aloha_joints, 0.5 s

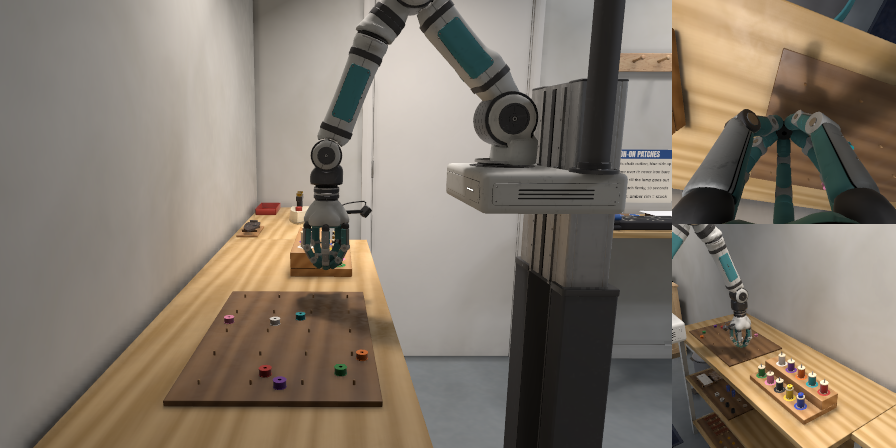R joints -1 32 126 1 22 -52, 466 9 91, 0 1 -100, 61 79 0, 16, tips 0 -16 146, 15 -5 147, 9 13 147, -10 13 147, -14 -4 147. Torso joints 808. Base. Camera 455 1190 396, -1 -98 -18, -100 1 1
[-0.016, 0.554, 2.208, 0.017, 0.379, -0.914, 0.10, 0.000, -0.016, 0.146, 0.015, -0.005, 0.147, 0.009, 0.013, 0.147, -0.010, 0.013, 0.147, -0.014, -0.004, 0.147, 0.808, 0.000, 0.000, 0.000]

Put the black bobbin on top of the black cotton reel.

[0.276, 0.524, 2.198, -0.003, 0.419, -1.188, 0.01, 0.000, -0.009, 0.144, 0.004, -0.001, 0.141, 0.003, 0.005, 0.142, -0.004, 0.005, 0.142, -0.003, 0.000, 0.140, 0.808, 0.000, 0.000, 0.000]
